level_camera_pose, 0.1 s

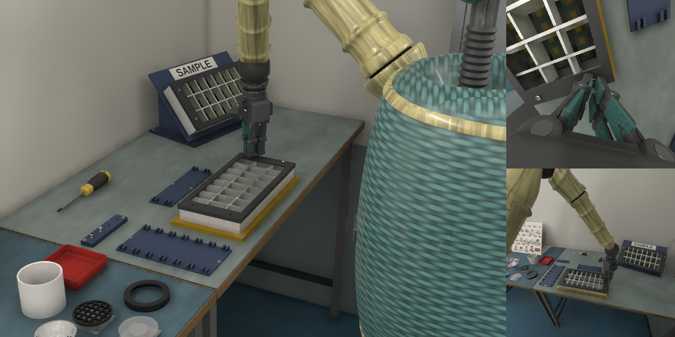R 16 720 1686, 2 100 1, -51 0 86, 7. Base. Camera 790, 1 42 91, 100 -2 0
R504680671502600501449500586007 B500500500

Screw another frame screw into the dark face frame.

R505680671504600501470501595000
